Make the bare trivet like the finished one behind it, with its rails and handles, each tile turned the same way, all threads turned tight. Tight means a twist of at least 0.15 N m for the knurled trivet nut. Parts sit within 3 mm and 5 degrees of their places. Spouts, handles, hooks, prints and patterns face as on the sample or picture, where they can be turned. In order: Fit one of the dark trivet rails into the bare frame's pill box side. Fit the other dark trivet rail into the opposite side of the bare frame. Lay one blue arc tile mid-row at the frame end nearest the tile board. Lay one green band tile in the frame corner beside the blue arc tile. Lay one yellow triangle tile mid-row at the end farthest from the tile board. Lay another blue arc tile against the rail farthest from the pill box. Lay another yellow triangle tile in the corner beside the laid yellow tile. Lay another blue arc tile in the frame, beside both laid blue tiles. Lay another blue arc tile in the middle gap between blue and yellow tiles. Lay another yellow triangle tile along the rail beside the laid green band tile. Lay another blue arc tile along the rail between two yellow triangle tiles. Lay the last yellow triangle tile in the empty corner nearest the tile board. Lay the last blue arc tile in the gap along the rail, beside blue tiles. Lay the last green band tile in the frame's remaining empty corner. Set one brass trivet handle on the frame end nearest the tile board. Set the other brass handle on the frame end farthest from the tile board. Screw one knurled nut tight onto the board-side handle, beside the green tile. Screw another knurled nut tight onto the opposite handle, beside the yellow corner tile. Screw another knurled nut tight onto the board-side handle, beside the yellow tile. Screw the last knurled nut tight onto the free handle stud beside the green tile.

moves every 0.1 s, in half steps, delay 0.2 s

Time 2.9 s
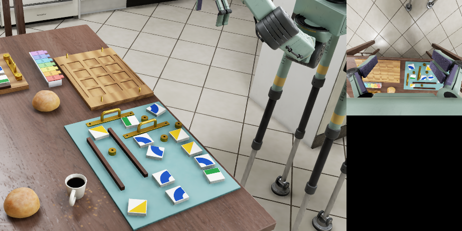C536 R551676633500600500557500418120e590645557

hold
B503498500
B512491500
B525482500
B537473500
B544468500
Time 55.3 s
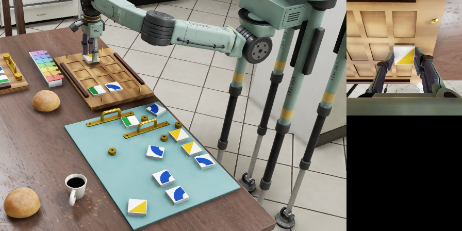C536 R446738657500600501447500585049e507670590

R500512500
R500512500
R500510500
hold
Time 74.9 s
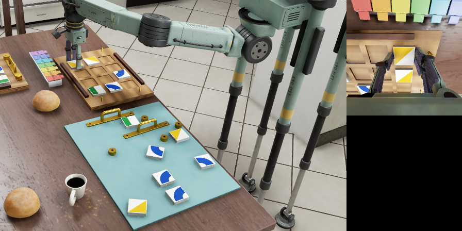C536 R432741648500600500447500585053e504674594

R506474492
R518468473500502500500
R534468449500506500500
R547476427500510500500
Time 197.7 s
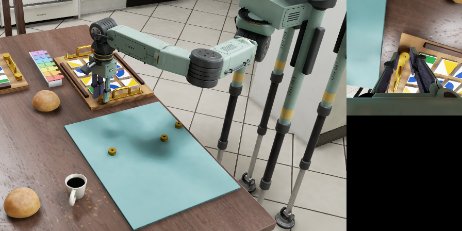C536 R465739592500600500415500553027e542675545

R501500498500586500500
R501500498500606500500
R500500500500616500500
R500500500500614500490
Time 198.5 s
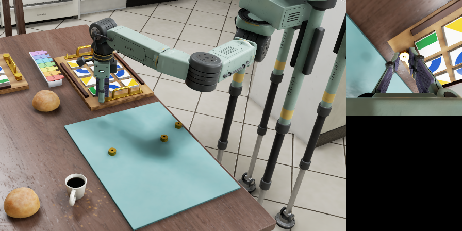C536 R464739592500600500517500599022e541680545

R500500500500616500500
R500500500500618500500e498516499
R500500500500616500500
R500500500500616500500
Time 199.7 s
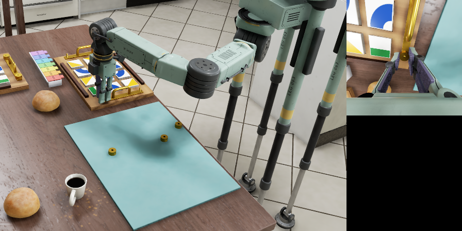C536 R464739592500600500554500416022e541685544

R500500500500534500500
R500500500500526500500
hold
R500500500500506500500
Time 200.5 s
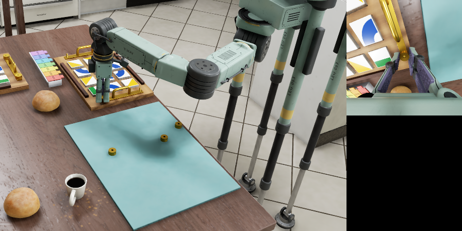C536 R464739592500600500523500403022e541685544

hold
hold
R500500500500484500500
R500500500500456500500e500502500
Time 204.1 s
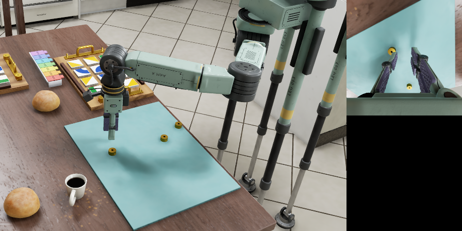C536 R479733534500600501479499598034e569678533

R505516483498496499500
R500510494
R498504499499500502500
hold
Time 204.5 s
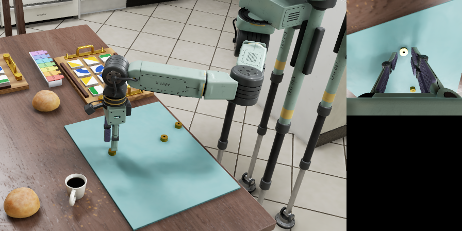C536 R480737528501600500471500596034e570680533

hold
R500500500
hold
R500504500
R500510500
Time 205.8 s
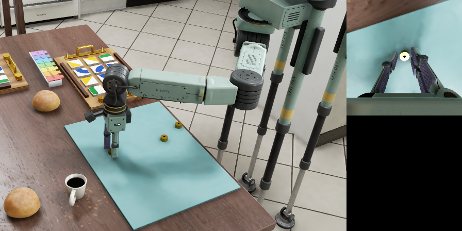C536 R480743528500600500471500596034e571683532

hold
R500500500
hold
hold
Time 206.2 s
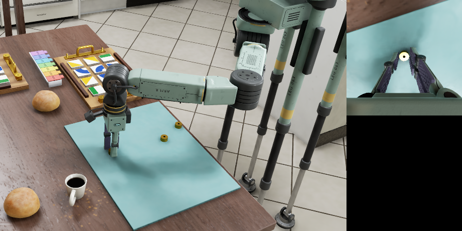C536 R480743528500600500471500596023e571683532

hold
R500500500500500500495
hold
hold
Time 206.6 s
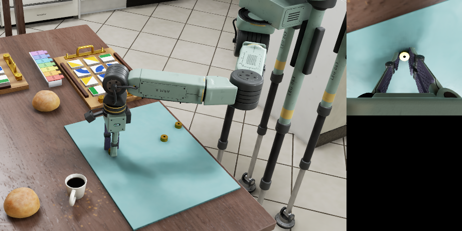C536 R480743528500600500471500596022e571683532

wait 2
R500488500
R498474504
R491462522500496500500
R482458544500490500500
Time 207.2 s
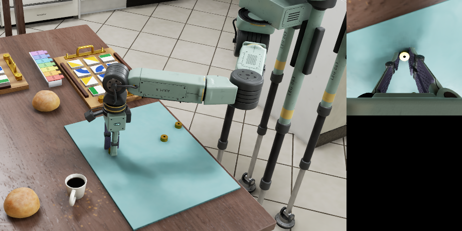C536 R480740528500600500471500596022e571682532

R471462570501478498500
R463470584501468498500
R459480594500462500500
R461484594500462500500
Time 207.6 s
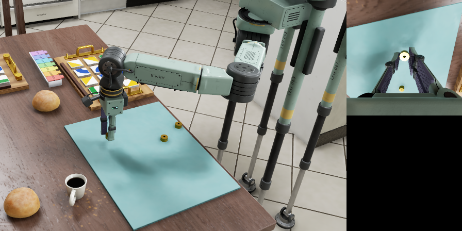C536 R474732543501600500455500589022e564677535

R461488596500460500500
R459490595500460500500
R459492595502460501500
R461492594502460501500e445496529
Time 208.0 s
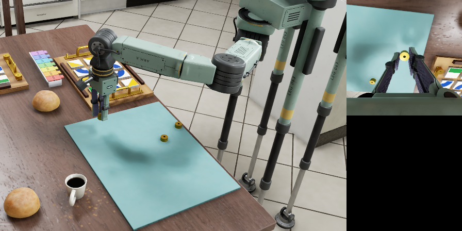C536 R465730563501600499432501573022e553673539

R461496596500460500500
R461498596500460500500
R461498594499460502500
R461498596501460503500
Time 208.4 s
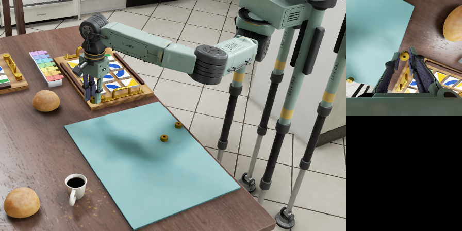C536 R458729580501600500416501554022e541672546

R459498594500460500500
R459500595502460501500
R461500596500460500500
R460500598500460500500
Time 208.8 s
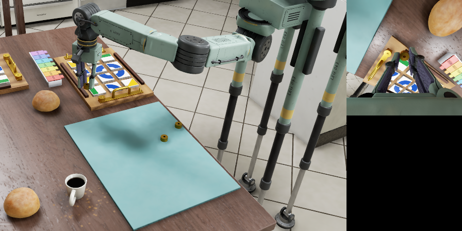C536 R448729601500600500403500525022e528670557

R460500598499460502500
R461502596501460503500
R461502596501460503500
R461502596500460500500
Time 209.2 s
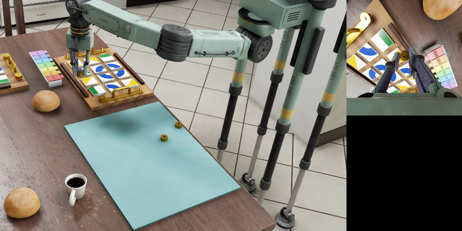C536 R439729621500600500400500496022e517670571

R459502594500460500500
R460504598499460502500
R461504594499460502500
R463506591499462502500
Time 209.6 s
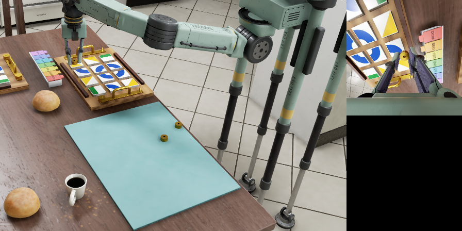C536 R432730639501600500404501471022e507671589

R465508581501470503500
R469510571501480503500
R477512551
R486512533
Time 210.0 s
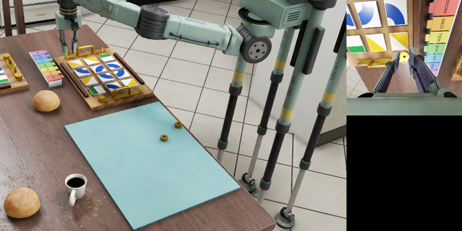C536 R424732657501600500413501450022e501673608

R495510513500500500500
R498506504
hold
hold
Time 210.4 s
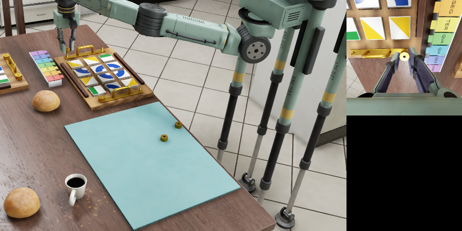C536 R423733660501600500414500450022e500675614

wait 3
R500502500
R500506500
R499512502
R500512500
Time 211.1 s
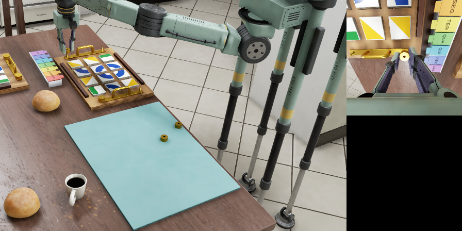C536 R423734660500600500413500450022e500676614

R500512500
R500510500
R500510500
R500510500
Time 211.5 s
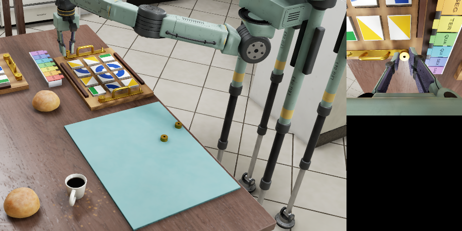C536 R422737660500600500413500450022e500677614

R500508500
hold
hold
hold
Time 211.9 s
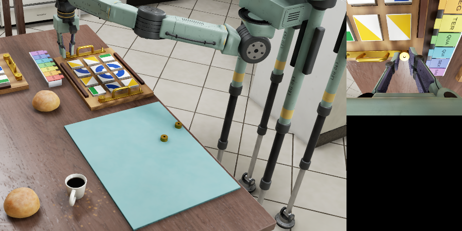C536 R422738660500600500413500450022e500677614

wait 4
R501500498500528500500
R501500498500558500500
R501500498500584500500
R501500498500600500500
R501500498500610500500
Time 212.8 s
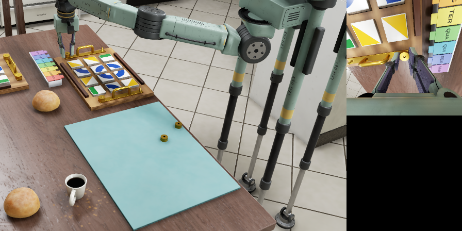C536 R422738660500600500403500474022e500678614

R501500498500608500500
R501500498500608500500
R501500498500610500500
R499500497500610500500
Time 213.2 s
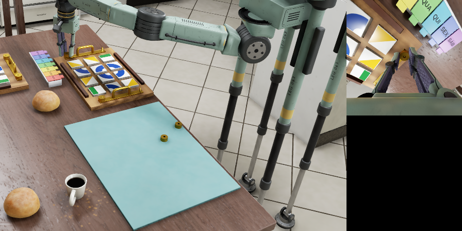C536 R422738660500600500412500548022e500679613

R498500499500610500500
R498500499500612500500
R498500499500610500500
R498500499500608500500
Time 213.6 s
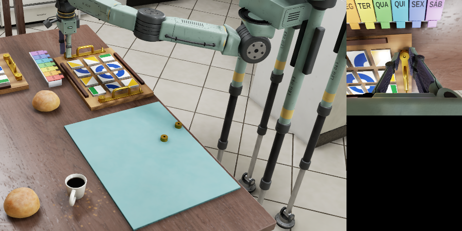C536 R422738660500600500481500598022e500679613

R498500499500610500500
R500500500500612500500
R500500500500612500500
R500500500500608500500
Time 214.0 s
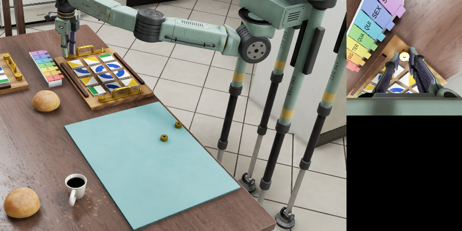C536 R422738660500600500556500583022e500680613

R500500500500610500500
R500500500500610500500
R499500502500612500500
R499500502500610500500
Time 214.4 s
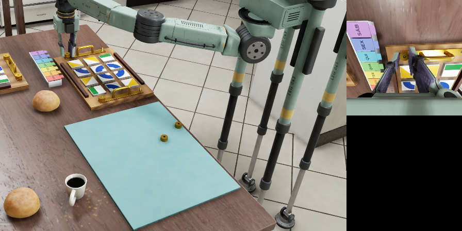C536 R422738660500600500598500521022e499681613

R500500500500610500500
R500500500500610500500
R502500501500610500500
R502500501500612500500
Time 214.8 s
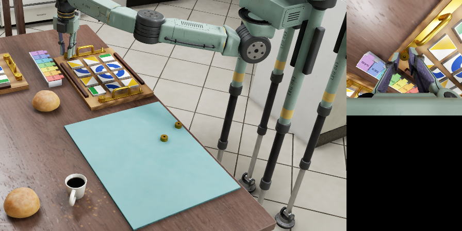C536 R422738660500600500584500446022e499681613

R502500501498610499500
R502500501498610499500
R502500501501606498500
R502500501501596498500
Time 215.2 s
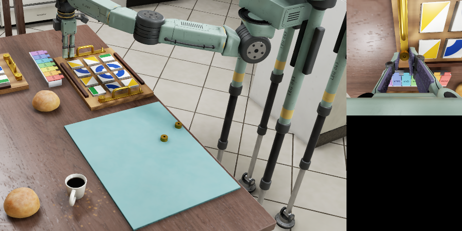C536 R422738660500600500522500403022e499682613

R502500501500576500500
R502500501500544500500
R502500501500518500500
hold
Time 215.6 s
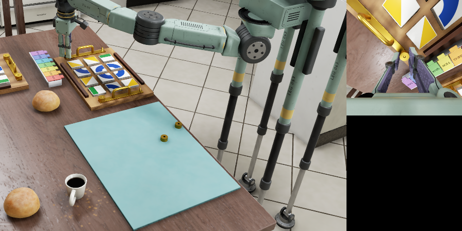C536 R422738660500600500469500405022e499682613

hold
R500500500500470500510
R500500500500440500505
R500500500500412500500
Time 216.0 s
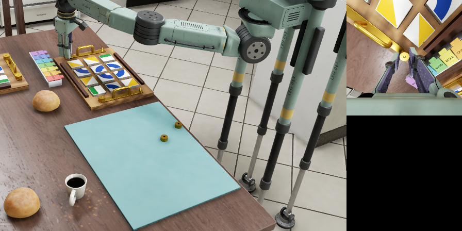C536 R422738660500600500468500405022e499682613

R500500500500400500500
R500500500500392500500
R498500499500392500500
R498500499500392500500
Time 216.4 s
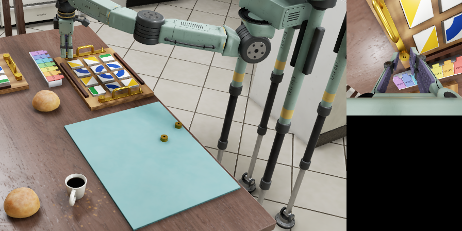C536 R422738660500600500540500408027e499681613

R500500500500392500500
R500500500500392500500
R500500500500390500500
R500500500500390500500
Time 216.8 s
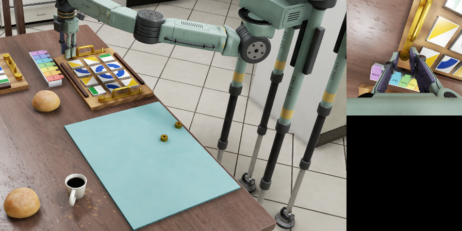C536 R422738660500600500589500454027e499681614

R500500500500390500500
R501500498500390500500
R501500498500392500500
R501500498500388500500
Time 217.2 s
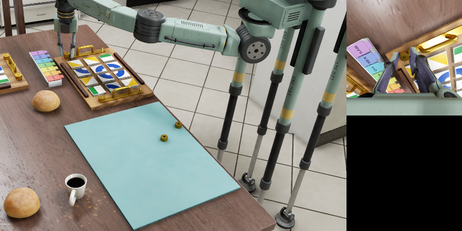C536 R422738660500600500596500529027e499681614

R500500500500388500500
R500500500500390500500
R500500500499390502500
R500500500499388502500
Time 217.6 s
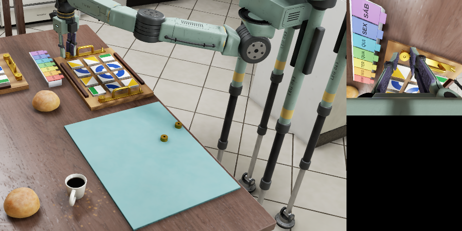C536 R422738660501600500540500592027e500680614

R500500500500390500500
R500500500500392500500
R502500501500392500500
R502500501500390500500
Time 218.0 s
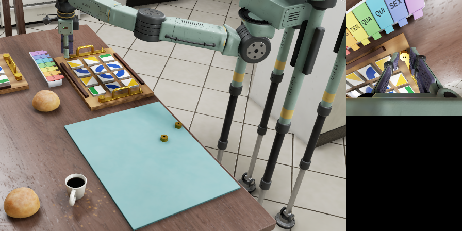C536 R422738660500600500472500596027e500679614

R500500500500390500500
R500500500500388500500
R500500500500390500500
R500500500500390500500
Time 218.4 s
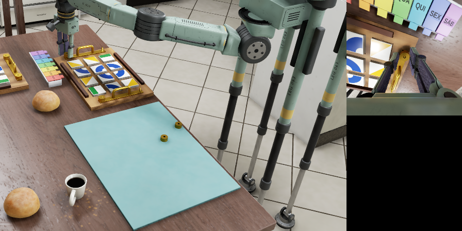C536 R422738660500600500413500549027e500678614

R499500502500392500500
R501500503500406500500
R500500500500430500492
R501500498500482500500
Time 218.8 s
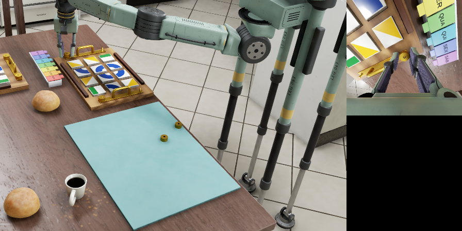C536 R422738660500600500405500468027e500678614

R501500498500538500500
R500500500500580500500
R500500500500602500500
R500500500500610500496
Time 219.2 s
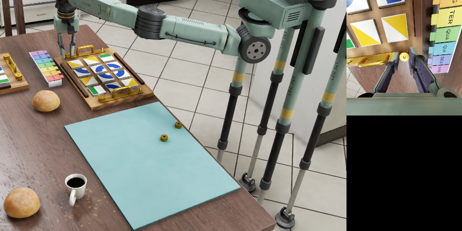C536 R422738660500600500402500482022e500678614

R500500500500612500500
R500500500500610500500
R500500500500610500500
R500500500500610500500
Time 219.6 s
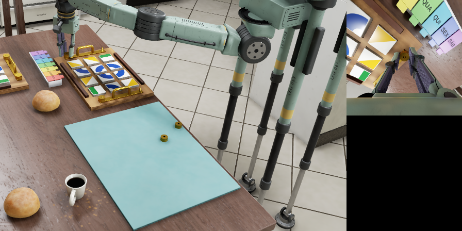C536 R422738660500600500417500556022e500679613

R500500500500612500500
R500500500500610500500
R500500500500608500500
R500500500500610500500
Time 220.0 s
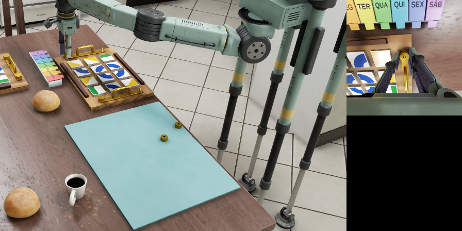C536 R422738660500600500481500598022e500679613

R500500500500612500500
R500500500500608500500
R500500500500610500500
R500500500500610500500
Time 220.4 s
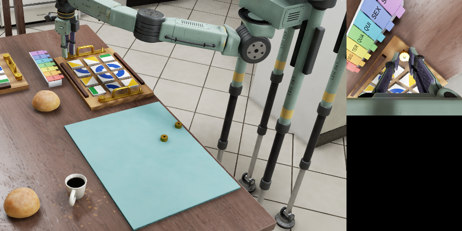C536 R422739660500600500547500588022e500680613

R500500500500610500500
R500500500500612500500
R500500500500610500500
R500500500500610500500
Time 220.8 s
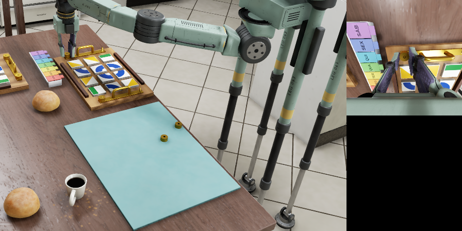C536 R422739660500600500595500530022e499681613

R500500500500608500500
R500500500500610500500
R500500500500610500500
R500500500500610500500
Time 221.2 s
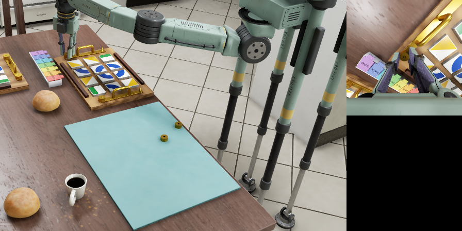C536 R422739660500600500589500455022e499681613

R500500500500610500500
R500500500500612500500
R500500500500610500500
R500500500500594500500
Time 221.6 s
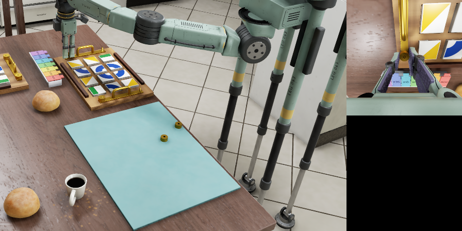C536 R422739660500600500521500402022e499682613

R500500500500574500500
R500500500500544500500
R500500500500518500500
hold
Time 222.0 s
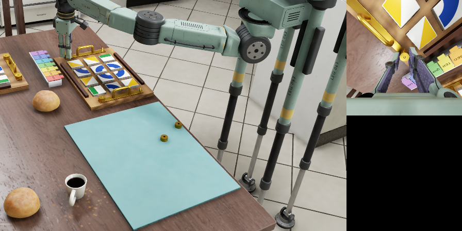C536 R422739660500600500471500404022e499682613

hold
R500500500500472500510
R500500500500442500505
R500500500500414500500
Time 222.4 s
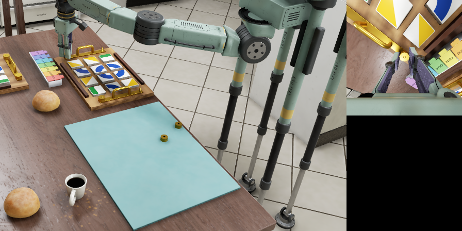C536 R422739660500600500473500404024e499682613

R500500500500400500500
R500500500500392500500
R500500500500390500500
R498500499500390500500
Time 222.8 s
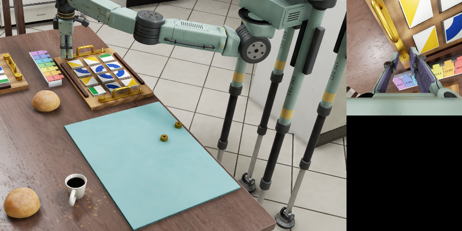C536 R422739660500600500530500405027e499682613

R498500499500388500500
R500500500500390500500
R500500500500390500500
R500498500500390500500
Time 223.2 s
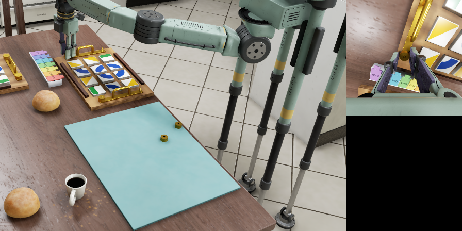C536 R422739660500600500588500453027e499681613

R500498500500390500500
R500500500500390500500
R501500498500388500500
R501500498500390500500
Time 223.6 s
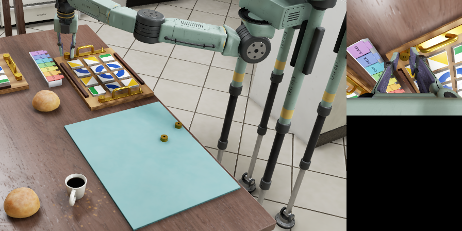C536 R422738660500600500596500529027e499681613

R500500500500392500500
R500500500500392500500
R500500500500390500500
R500500500500390500500
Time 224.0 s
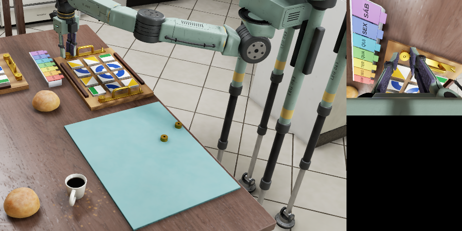C536 R422739660500600500539500592027e500680613

R500500500500392500500
R502500501500390500500
R502500501500390500500
R500500500500388500500
